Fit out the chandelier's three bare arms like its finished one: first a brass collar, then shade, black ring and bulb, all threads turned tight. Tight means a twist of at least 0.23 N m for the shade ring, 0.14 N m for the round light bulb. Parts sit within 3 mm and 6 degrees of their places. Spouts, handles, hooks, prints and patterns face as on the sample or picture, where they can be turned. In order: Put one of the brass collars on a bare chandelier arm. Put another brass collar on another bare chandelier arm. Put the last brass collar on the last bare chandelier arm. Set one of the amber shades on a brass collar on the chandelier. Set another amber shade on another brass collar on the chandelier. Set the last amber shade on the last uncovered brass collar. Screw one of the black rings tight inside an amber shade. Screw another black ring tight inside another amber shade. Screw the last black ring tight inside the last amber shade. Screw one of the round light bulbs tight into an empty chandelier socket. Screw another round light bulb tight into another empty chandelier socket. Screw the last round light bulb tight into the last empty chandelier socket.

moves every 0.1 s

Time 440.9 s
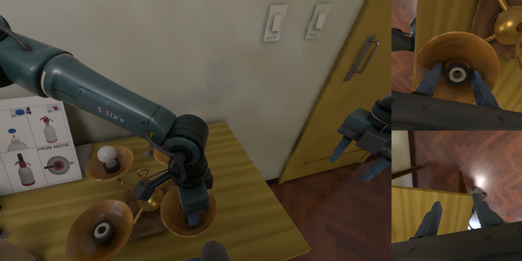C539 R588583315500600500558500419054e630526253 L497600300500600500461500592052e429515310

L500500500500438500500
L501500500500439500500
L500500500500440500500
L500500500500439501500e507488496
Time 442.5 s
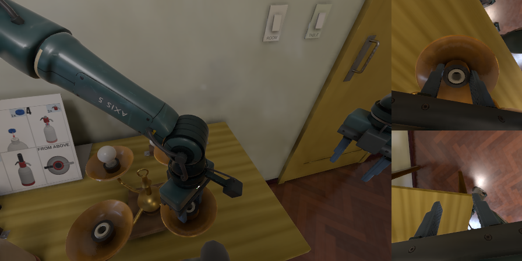C539 R588583315500600500558500419054e631526253 L497601300499600500432500427044e434505307

L501500501500560500500
L501500501500561500500
L501500501500561500500
L501500501500561500500e495510504
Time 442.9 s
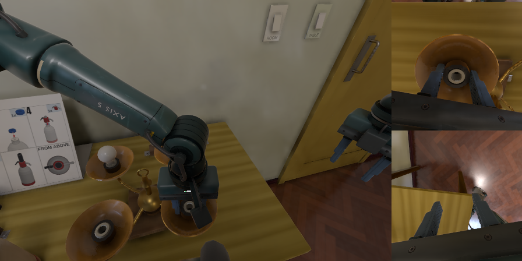C539 R588583315500600500558500419054e631526253 L496601300499600500400499507044e431510309

L502500501500561500500
L502500501500561500500
L503500501500561499500e498507502
L503500501500561499500
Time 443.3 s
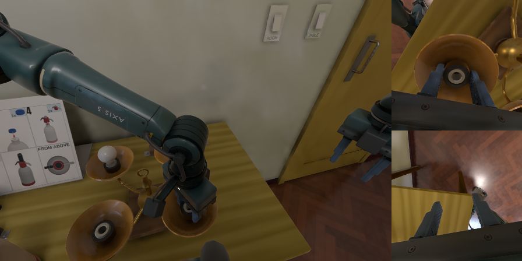C539 R588583315500600500558500419054e631526253 L496601300499600500442500582044e429514310

L503500500500561499500
L503500500500560499500
L503500500500560499500
L503500499499561500500e501506502
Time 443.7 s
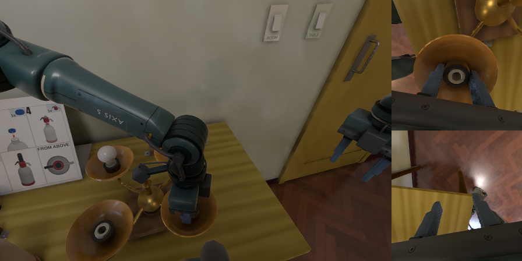C539 R588583315500600500558500418054e631526253 L496601300499600500526500597044e428518311

L503500499499561500500
L503500498499561499500
L503500498499561499500
L503500498499561500500e500505502
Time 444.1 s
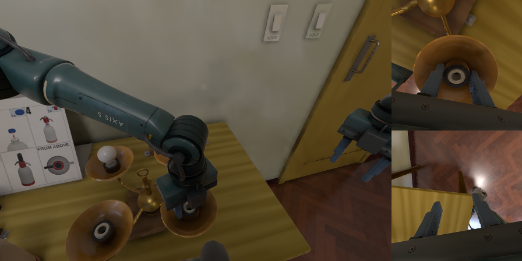C539 R588583315500600500558500419054e631526253 L496601300499600501591500541044e427521312

L502500498499561500500
L502500498499561500500
L502500497499561500500
L501500498499561500500e500504501
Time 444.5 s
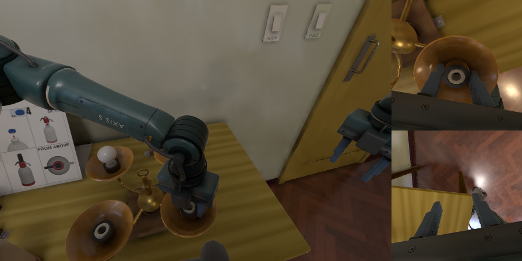C539 R588583315500600500558500419054e631526253 L497601301500600501589500455044e426524312

L501500498499561500500
L500500498500561501500
L500500498500557501500
L500500499500537501500
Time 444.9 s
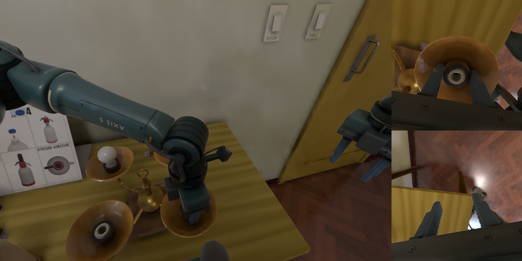C539 R588583315500600500558500419054e631526253 L497601300500600500524500403044e425526313

L500500499
hold
L500500499500500500500
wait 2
L500500499500500500510
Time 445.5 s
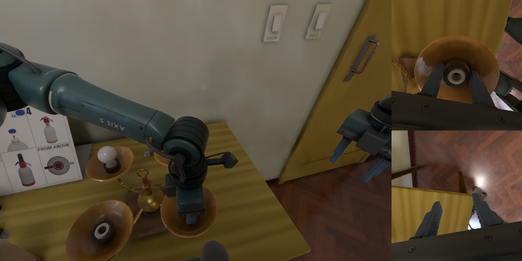C539 R588583315500600500558500419054e631526253 L497601300500600500511500401044e425526313

L500500499500500500509
hold
hold
L500500500500496500500e502496499
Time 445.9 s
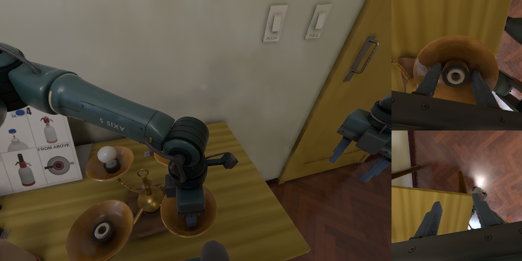C539 R588583315500600500558500419054e631526253 L497601300500600500512500401053e425526313

L500500500500475500500e502494499
L500500500500453500500
L500500501500442500500
L500500501500440500500e502495499
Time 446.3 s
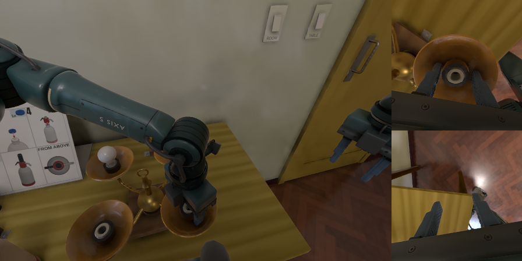C539 R588583315500600500558500419054e631526253 L497601300500600500571500429053e426525313

L500500500500439500500
L500500500500439500500
L500500500499439500500e501495499
L500500500500439500500
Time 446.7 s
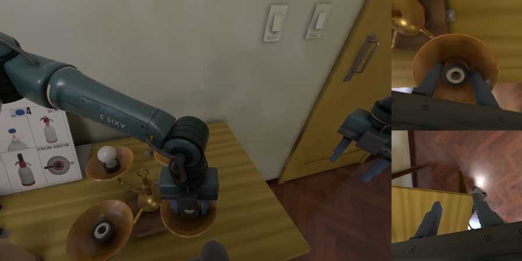C539 R588583315500600500558500419054e631526253 L497601300500600500600500499053e427522312

L500499500500439500500e502492498
L500500500500440500500
L500500500500440500500
L500500500500439500500e503492498
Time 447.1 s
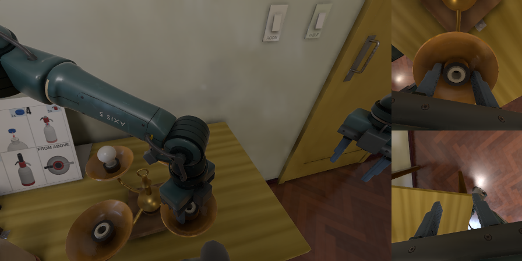C539 R588583315500600500558500419054e631526253 L497601300500600500555500583053e428520312

L500500500500439500500
L500500500500439500500
L500500500500439500500
L500500500500439500500e504491498
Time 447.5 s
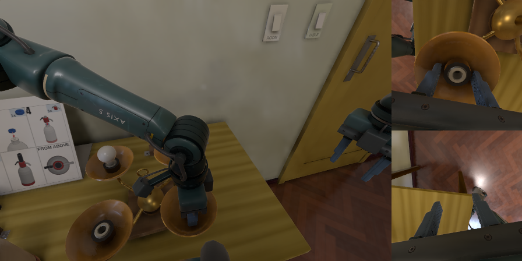C539 R588583315500600500558500419054e631526253 L497601300500600500470500595053e429517311

L500500500500440500500
L500499500500440500500
L500500500500439500500e504490497
L500500500500439500500
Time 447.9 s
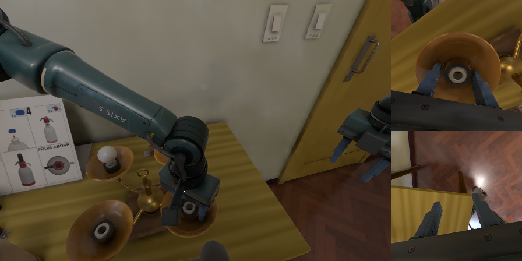C539 R588583315500600500558500419054e631526253 L497601300500600500407500537053e430513310

L500500499500439500500
L500500500500439500500e506489496
L500500500500440500500
L500500500500440500500
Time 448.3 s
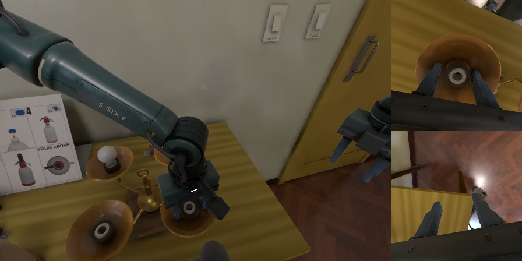C539 R588583315500600500558500419054e631526253 L497601300500600500407500462053e432508308

L500500500499439500500e508487494
L500500500499443500488
L500499500500464500500
hold
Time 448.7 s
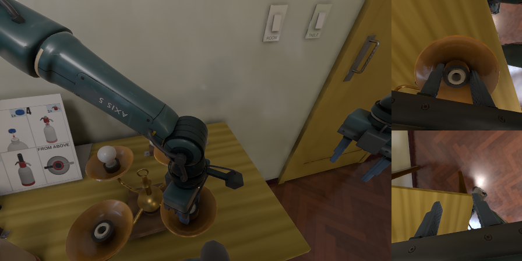C539 R588583315500600500558500418054e630526253 L497601300500600500459500409044e435504306

L500500500500498501500
L500500500500504501500
L500500500500524500496
L500500500500547500500
